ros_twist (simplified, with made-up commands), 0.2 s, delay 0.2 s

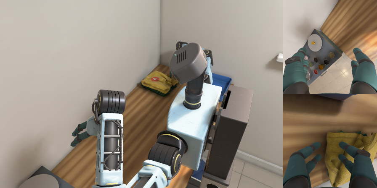R 336 -639 54, 5 39 -92, 5 92 39, 45, tips 18 -31 131, 19 30 131, -19 31 131, -19 -31 131. L 298 310 401, 42 3 -91, -75 -56 -37, 112, tips 19 66 131, 19 -66 131, -19 -66 131, -19 67 131. Base. Camera -82 653 987, 37 -68 -63, -89 -45 -4

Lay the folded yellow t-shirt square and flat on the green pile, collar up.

right_twist: {linear: {x: 0.001, y: 0.001, z: -0.010}, angular: {x: 0.00, y: 0.00, z: 0.00}}
right_gripper: {position: 0.045}
right_thumb: {thumb_x: 0.000, thumb_y: 0.000, thumb_z: 0.000}
right_index: {index_x: 0.000, index_y: 0.000, index_z: 0.000}
right_middle: {middle_x: 0.000, middle_y: 0.000, middle_z: 0.000}
right_ring: {ring_x: 0.000, ring_y: 0.000, ring_z: 0.000}
left_twist: {linear: {x: 0.000, y: 0.000, z: 0.000}, angular: {x: 0.00, y: 0.00, z: 0.00}}
left_gripper: {position: 0.112}
left_thumb: {thumb_x: 0.000, thumb_y: 0.000, thumb_z: 0.000}
left_index: {index_x: 0.000, index_y: 0.000, index_z: 0.000}
left_middle: {middle_x: 0.000, middle_y: 0.000, middle_z: 0.000}
left_ring: {ring_x: 0.000, ring_y: 0.000, ring_z: 0.000}
cmd_vel: {linear: {x: 0.000, y: 0.000}, angular: {z: 0.00}}
